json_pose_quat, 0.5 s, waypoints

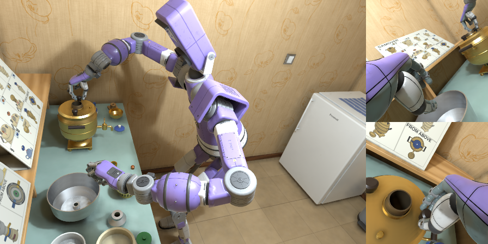R 562 -256 245, 1 0 -100, 98 -21 1, 18, tips 15 29 124, 24 60 125, 6 64 125, -10 43 55. L 509 233 201, 46 -45 -77, -54 54 -64, 34, tips 15 -23 124, 24 -71 125, 6 -71 125, -10 -40 66. Base. Camera 527 893 909, -35 -75 -56, -93 32 16
{"right": {"position": [0.562, -0.256, 0.245], "rotation": [0.003, 0.777, 0.629, 0.001], "gripper": 0.018, "thumb": [0.015, 0.029, 0.124], "index": [0.024, 0.060, 0.125], "middle": [0.006, 0.064, 0.125], "ring": [-0.010, 0.043, 0.055]}, "left": {"position": [0.509, 0.233, 0.201], "rotation": [0.132, -0.360, 0.868, -0.315], "gripper": 0.034, "thumb": [0.015, -0.023, 0.124], "index": [0.024, -0.071, 0.125], "middle": [0.006, -0.071, 0.125], "ring": [-0.010, -0.040, 0.066]}, "base": [0.000, 0.000, 0.000]}

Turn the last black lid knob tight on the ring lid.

{"right": {"position": [0.560, -0.256, 0.245], "rotation": [-0.001, 0.560, 0.829, -0.001], "gripper": 0.031, "thumb": [0.015, 0.023, 0.124], "index": [0.024, 0.069, 0.125], "middle": [0.006, 0.070, 0.125], "ring": [-0.010, 0.042, 0.058]}, "left": {"position": [0.509, 0.232, 0.201], "rotation": [0.132, -0.359, 0.868, -0.317], "middle": [0.007, -0.072, 0.125]}}
